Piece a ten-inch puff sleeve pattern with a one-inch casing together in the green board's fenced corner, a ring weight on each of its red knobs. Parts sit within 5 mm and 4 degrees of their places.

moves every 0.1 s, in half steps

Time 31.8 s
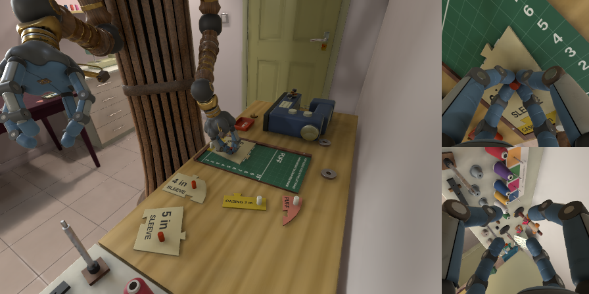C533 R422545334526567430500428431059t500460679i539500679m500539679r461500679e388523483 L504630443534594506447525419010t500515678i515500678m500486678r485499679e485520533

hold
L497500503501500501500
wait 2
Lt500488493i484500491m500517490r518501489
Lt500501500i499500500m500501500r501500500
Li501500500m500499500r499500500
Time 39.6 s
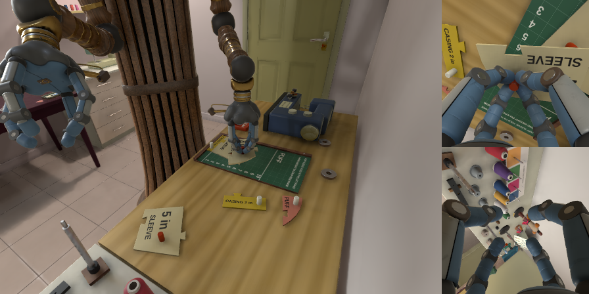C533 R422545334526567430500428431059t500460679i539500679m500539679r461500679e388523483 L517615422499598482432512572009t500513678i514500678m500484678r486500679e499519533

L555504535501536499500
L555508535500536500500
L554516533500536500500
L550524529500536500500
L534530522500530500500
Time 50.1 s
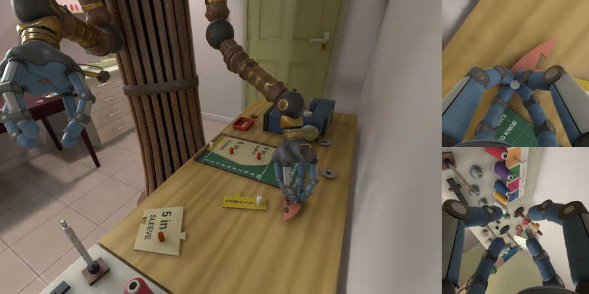C533 R422546333526567430500428431059t500460679i539500679m500539679r461500679e388523483 L555628374507588454440467428011t500515677i515500678m500485678r485501679e496525486

L500440520504506499500t500486492i476501485m500523485r524499484
L505438549507510501500t500484490i473501482m500526482r527499481
L508446578510512501500t500482488i470500479m500529479r530499478
L509466596511512500500t500479486i467500476m500532477r533498475
L509484605510512501500r533498476
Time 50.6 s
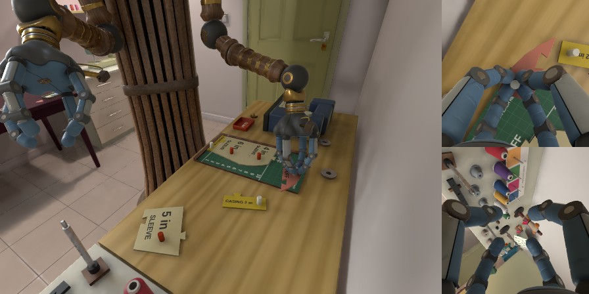C533 R422545334526567430500428431059t500460679i539500679m500539679r461500679e388523483 L556615393503592461433473431010t500515677i515500678m500485678r486501678e490526497

L509496607507512501500t500480487
L509500607503512500500
L509500607503512500500
L509502607501512501500
L511510606500512500500
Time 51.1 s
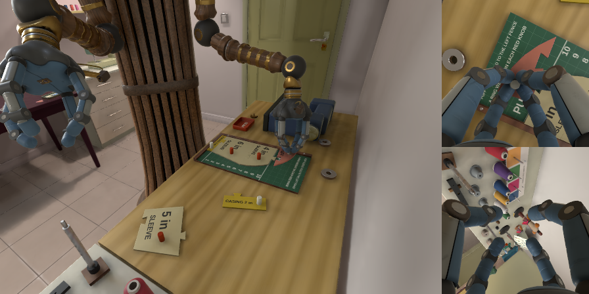C533 R422545334526567430500428431059t500460679i539500679m500539679r461500679e388523483 L559615422498593463425474439010t500515677i515500678m500485678r486501678e481525510

L511518600500512500500
L506530579500510500500
L505540552501508499500
L502538527
L500526508501502501500
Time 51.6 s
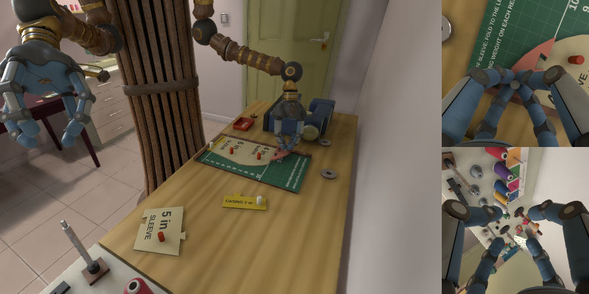C533 R422545334526567430500428431059t500460679i539500679m500539679r461500679e388523483 L560624438495593463421474445010t500515677i515500678m500485678r486501678e479524514

L499512501t500482489i470501480m500529480r531498479
L499502501t500485491i473501483m500526483r528498482
Lt500487492i476501485m500523485r525497484
hold
L499498501501500499500
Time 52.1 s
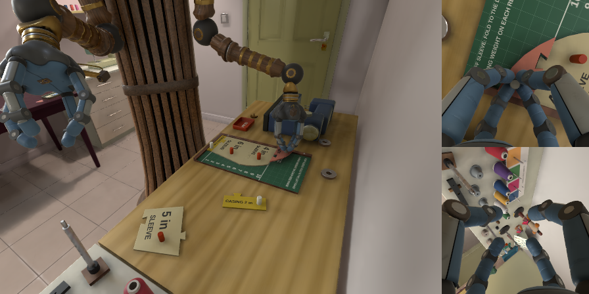C533 R422545334526567430500428431059t500460679i539500679m500539679r461500679e388523483 L561625438495593463421474445011t500515678i515500679m500485678r485500679e480524513

L497502500504502499500
L497506500507502501500
L497508500504502501500
L500510503
L500508506500502500500
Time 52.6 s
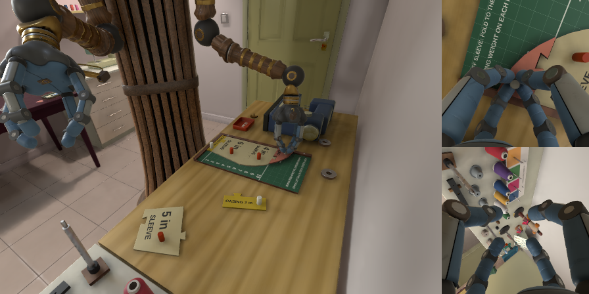C533 R422546333526567430500428431059t500460679i539500679m500539679r461500679e388523483 L561628438494594467420475446011t500515678i515500679m500485678r485500679e481525511

L501502507
L500500506
L497502506
Lt500484490i473501482m499526482r528497480
L497504506t500482489i470501480m499529480r531497478
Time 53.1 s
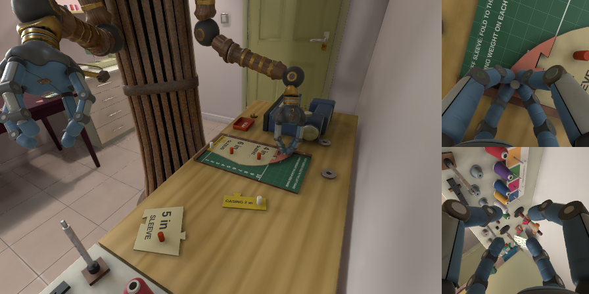C533 R422546334526567430500428431059t500460679i539500679m500539679r461500679e388523483 L561629439493594466419475446011t500515678i515500678m500485678r485501679e481525511

L496504504t500480487i467501476m499532477r534497474
L496504504
L496502504500498500500i467501477
L496502504r534497475
L496500504
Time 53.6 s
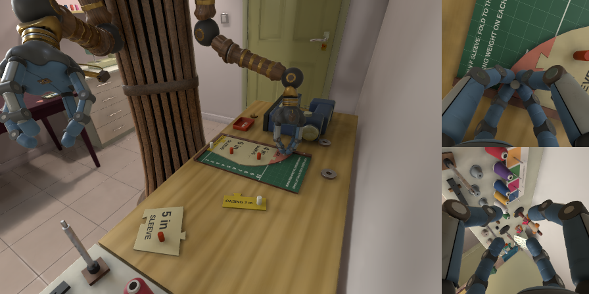C533 R422545334526567430500428431059t500460679i539500679m500539679r461500679e388523483 L560630439494594466420475446010t500515677i515500678m500485678r486500678e481525511

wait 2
Lt500485491i474501484m499525484r526498482
Lt500495497i491500495m500509495r510499495
Lt500501500i501500500m500499500r499500500
Lt500501500m500499500r499500500
Lt500501499i501500499m500498499r498500499
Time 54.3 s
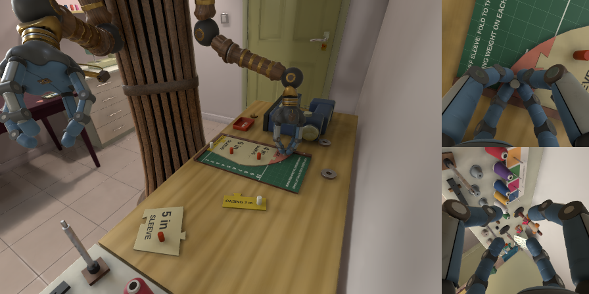C533 R422545334526567430500428431059t500460679i539500679m500539679r461500679e388523483 L560630439494594466420475446015t500517678i518500679m500483679r484501679e481524511

Lt500502499i501500499m500498499r498500499
Lt500503499i502500499m499497499r497500499
Li502500499m499497500r497500500
Lt500501500
Lt500499501m500499501
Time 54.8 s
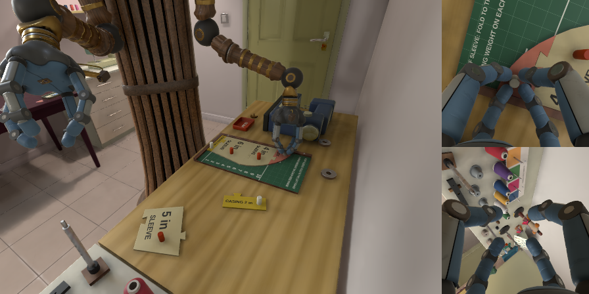C533 R422545334526567430500428431059t500460679i539500679m500539679r461500679e388523483 L560630439494594466420475446021t500520678i521500678m499479678r481501678e481525511

hold
Lt500500501r498500500
Lt500501501i501500501m500499501r498499501
Lt500504501i503500501m501497501r496499501
L500490500t500510501i509500501m501491500r491499501
L500476500t500515500i514500500m500486500r486500500
L500460500500498500500t500517500i517500500m500483500r483500500
L500442500503496500500t500517500i518500500m500481500r481500500
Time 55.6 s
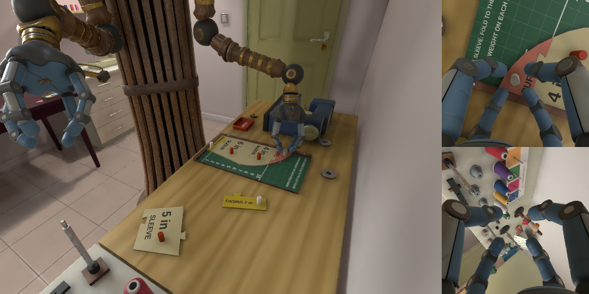C533 R422545334526567430500428431059t500460679i539500679m500539679r461500679e388523483 L560625439494594466420475445049t500535679i534500678m500466679r467500679e480524513

L501422501506490500500t500513500i514500500m500486500r485500500
L504408501508486500500r491500500e492496520
L513402504508484497500e494498514
L523404505507484496500
L540414511508482497500
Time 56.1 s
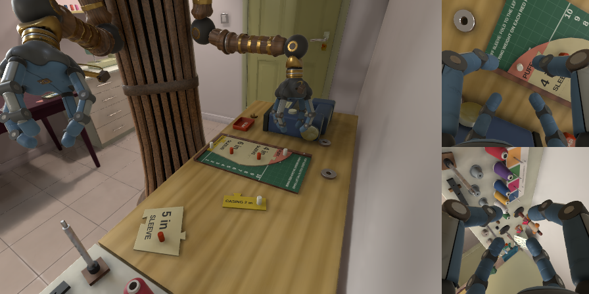C533 R422545334526567430500428431059t500460679i539500679m500539679r461500679e388523483 L564600440500596472428481434076t500548679i547500679m500453679r452500679e477524516

L558428515510482499500
L577452522510484499500
L589478523511484500500
L591506525510484501500
L586528523510484501500
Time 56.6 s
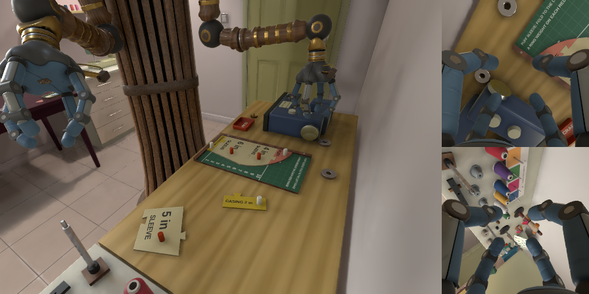C533 R422546334526567430500428431059t500460679i539500679m500539679r461500679e388523483 L585591446504598482439488421076t500548679i548500679m500453679r452500679e488526503

L575550521513484501500
L562568516513484504500
L550582512514484506500
L538586510514484506500
L526580505511484503500
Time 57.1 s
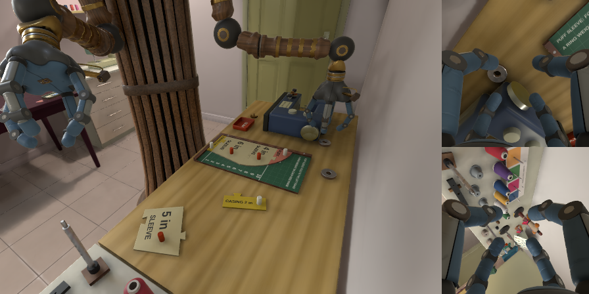C533 R422545334526567430500428431059t500460679i539500679m500539679r461500679e388523483 L602611450500600494453494412076t500548679i548500679m500453679r452500679e505524487

L517568506510488499500
L510552504507492499500
L503534503504494499500
L500516503503496497500
hold
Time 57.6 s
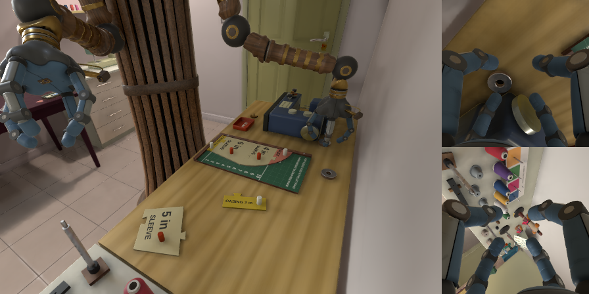C533 R422545334526567430500428431059t500460679i539500679m500539679r461500679e388523483 L605624451500600500460500408076t500548679i548500679m500453679r452500679e511522482

hold
hold
hold
L497516500
L496534501
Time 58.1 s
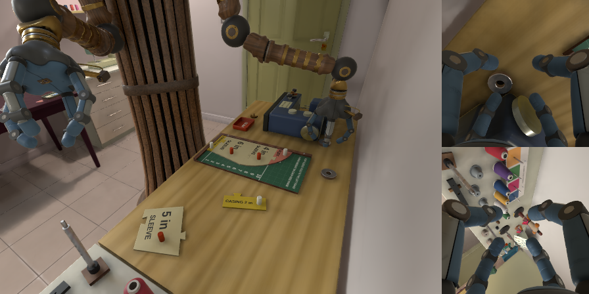C533 R422545334526567430500428431059t500460679i539500679m500539679r461500679e388523483 L605625451500600500460500408076t500548679i548500679m500453679r452500679e511522482

L497536503
L499528501
L497520500
L497514500
L497506500
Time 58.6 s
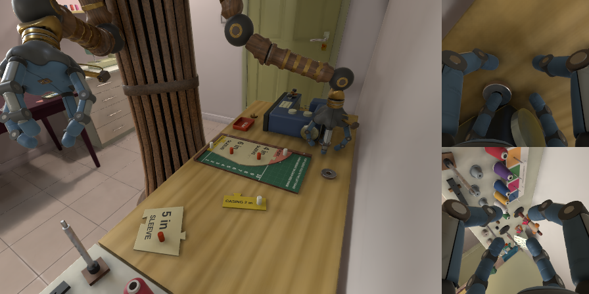C533 R422545334526567430500428431059t500460679i539500679m500539679r461500679e388523483 L605633451500600500460500408076t500548679i548500679m500453679r452500679e514521480

L497502500
L499500499
L499498493
L497498483
L497498475
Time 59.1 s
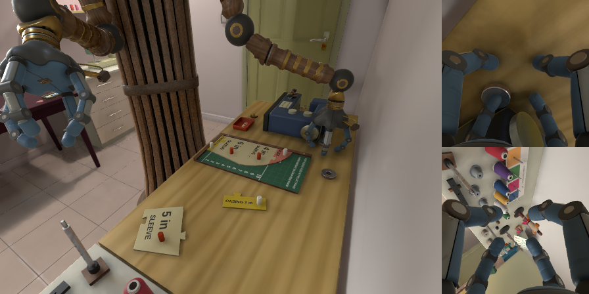C533 R422545334526567430500428431059t500460679i539500679m500539679r461500679e388523483 L605634450500600500460500408078t500548679i548500679m499450679r452500679e515521479

L497496466
L497498460m502504499
L497498460m502505499
L495498465
L497498475m503506499
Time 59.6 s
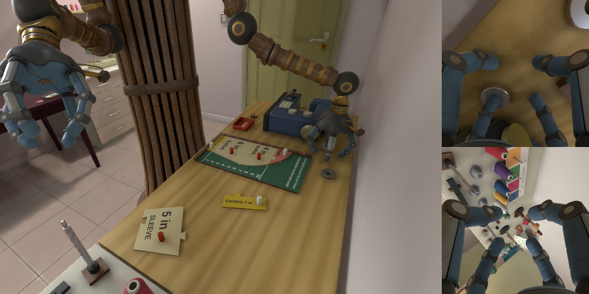C533 R422546334526567430500428431059t500460679i539500679m500539679r461500679e388523483 L605634440500600501460501408079t500548679i548500679m499450679r452500679e517520475

L498496484m502506499
L497492492m502506499
L497486500
L500480511m501504499
L506480520
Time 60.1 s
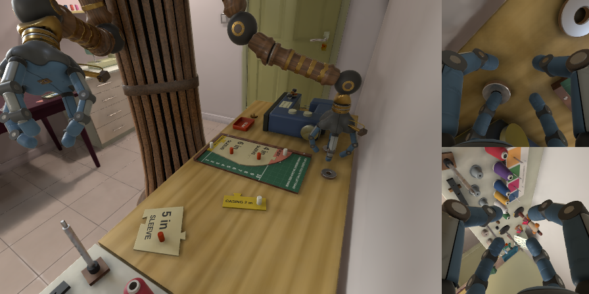C533 R422545334526567430500428431059t500460679i539500679m500539679r461500679e388523483 L605631438500600500460500408073t500548679i548500679m501455678r452500679e516520475

L514484534m499498500
L517490545m499497501
L516496541m499496501
L512498531
L506498517
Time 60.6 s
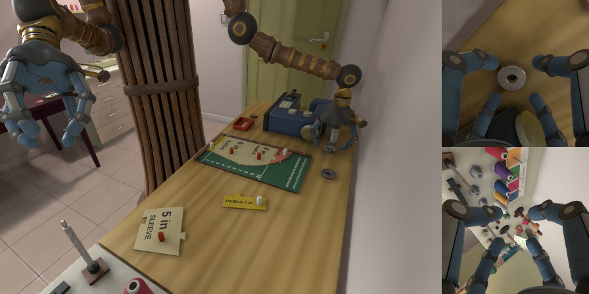C533 R422545334526567430500428431059t500460679i539500679m500539679r461500679e388523483 L609630448500600500460500408076t500548679i548500679m501453679r452500679e517520477

hold
hold
hold
hold
L497498503
hold
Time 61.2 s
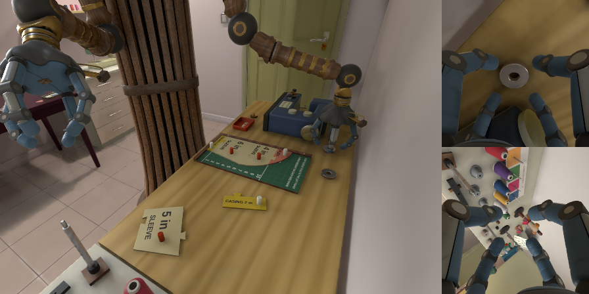C533 R422545334526567430500428431059t500460679i539500679m500539679r461500679e388523483 L609630448500600500460500408076t500548679i548500679m500452679r452500679e517520477

L496496504
hold
hold
hold
L499510501t500495500i496500500m500505500r505500500
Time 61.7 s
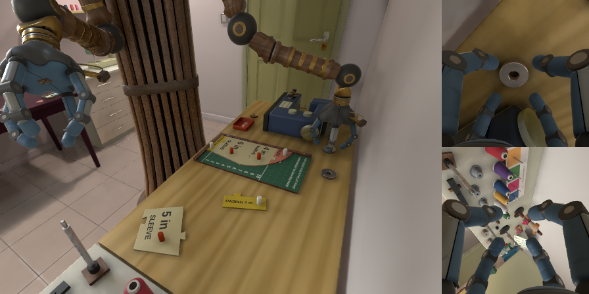C533 R422545334526567430500428431059t500460679i539500679m500539679r461500679e388523483 L609630449500600500460500408076t500548679i548500679m500452679r452500679e517520478

L500520503
L501520501t500495500i496500500m500505500
L501518501t500495500i496500500m500505500r505500500
L497514503t500495500i496500500m500505500r505500500
L497506503t500495500i496500500m500505500r505500500
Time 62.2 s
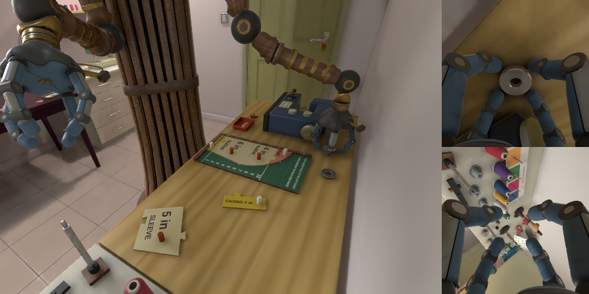C533 R422545334526567430500428431059t500460679i539500679m500539679r461500679e388523483 L610635449500600500460500408060t500539679i541500679m500460679r460500679e520519476

L497504500t500495500i496500500m500505500r505500500
Lt500495500i496500500m500505500r505500500
Lt500495500i496500500m500505500r505500500
L497504503t500495500i496500500m500505500r505500500
Lt500495500i496500500m500505500r501500500
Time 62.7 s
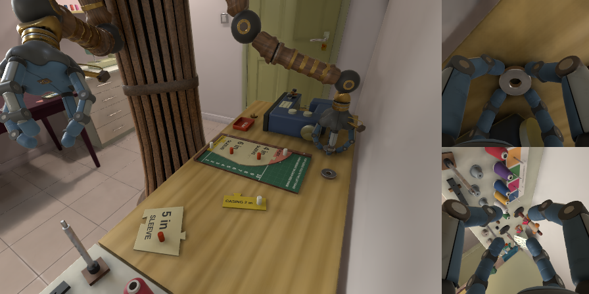C533 R422546334526567430500428431059t500460679i539500679m500539679r461500679e388523483 L610635449500600500460500408049t500533679i535500679m500465679r465500679e520519476

Lt500500499i496500500m499500500r499500500
Li496500501m500499500
Lt500499499i500499500m500502499r501500499
Lt500492498i493500497m500510497r510500497
Lt500486495i485500492m500519492r519500492
Lt500482493i478500489m500525489r524500489
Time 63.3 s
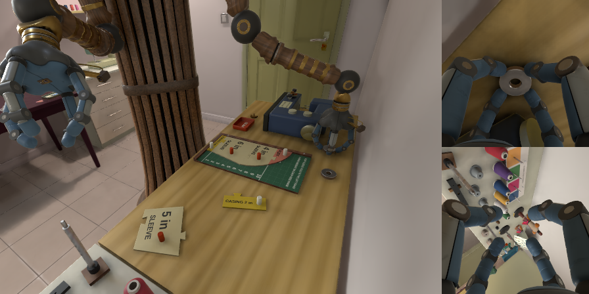C533 R422545334526567430500428431059t500460679i539500679m500539679r461500679e388523483 L610635449500600500460500408046t500532678i532500678m500466678r466500678e520519476

L497504503t500483492
hold
hold
L497492503
L496476504
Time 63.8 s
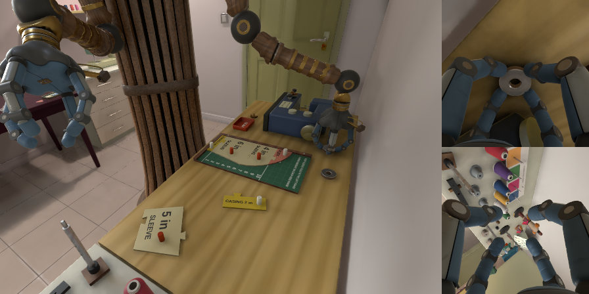C533 R423546334526567430500428431059t500460679i539500679m500539679r461500679e388523483 L610634449500600500460500408045t500531678i532500678m501466678r467499678e520519476

L494454500
L486440497
L466430495
L445430491
L425448485
